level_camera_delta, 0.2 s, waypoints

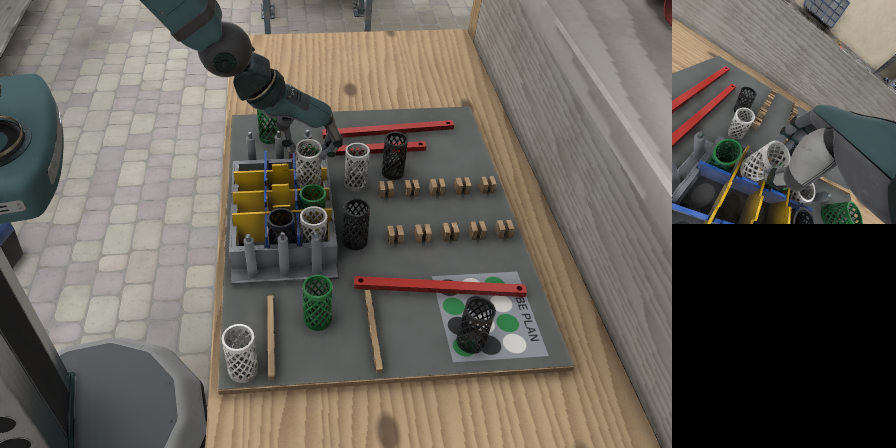R -34 669 836, 0 99 14, 100 1 -7, 39, tips 15 18 124, 24 73 126, 6 73 126. Base. Camera 843, 1 71 70, 100 -2 0

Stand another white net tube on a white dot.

R501501501498498499485t500508499i499496499m500497499 B500500500
